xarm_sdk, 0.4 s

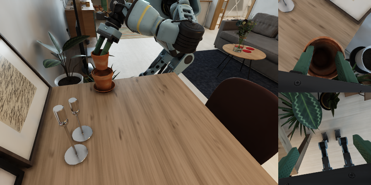R 432 16 321, 0 0 -100, 0 -100 0, 110. L 506 398 196, 53 25 -81, 43 -90 0, 45. Camera 532 1062 480, -25 -75 -61, -96 29 4
right.set_servo_cartesian([431.7, 16.2, 321.3, -180.0, 0.0, 0.0])
right.set_gripper_position(850)
left.set_servo_cartesian([506.0, 397.7, 195.9, -179.8, -36.2, 25.2])
left.set_gripper_position(345)

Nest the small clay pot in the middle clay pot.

right.set_servo_cartesian([431.6, 16.2, 321.4, -180.0, 0.0, 0.0])
left.set_servo_cartesian([505.2, 397.5, 183.5, -179.8, -36.1, 25.1])
left.set_gripper_position(455)
